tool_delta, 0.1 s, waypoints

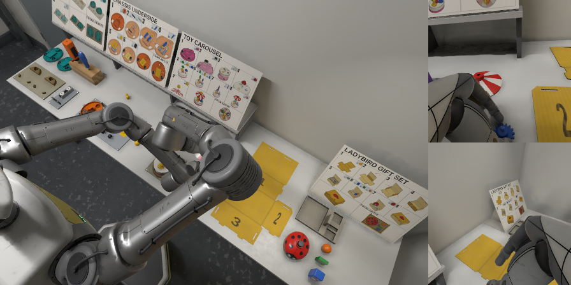R 28 871 473, 17 87 46, 95 -3 -30, 12, tips 15 31 134, 16 71 136, 7 47 80, -11 44 71. L -1 1196 461, 46 89 -7, -16 0 -99, 14, tips 15 -30 134, 16 -72 135, 7 -47 80, -11 -43 71. Base. Camera 2015, 4 88 48, 100 -4 0

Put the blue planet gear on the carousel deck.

R500500500500500500499t500499500i500499500m500500500r500500499 L500500500500500499492t501494500i500504500m500500500r500500499 B500501500
